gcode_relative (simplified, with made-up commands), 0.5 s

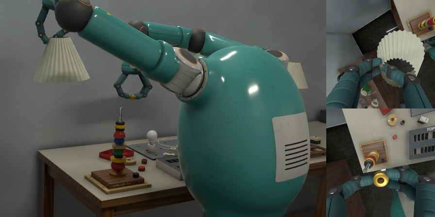R 358 111 303, 0 0 -100, -33 -95 0, 21, tips 0 -21 129, 12 17 131, -12 18 131. L 390 423 502, 13 17 -98, -61 -76 -22, 0, tips 0 9 145, 12 -5 146, -12 -6 146. Base. Camera -885 1181 601, 70 -69 -19, -69 -72 7

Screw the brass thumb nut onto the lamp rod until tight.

T1 G91 G1 X11.8 Y32.9 Z-21.6 A0.0 B0.0 C0.0 S6.6
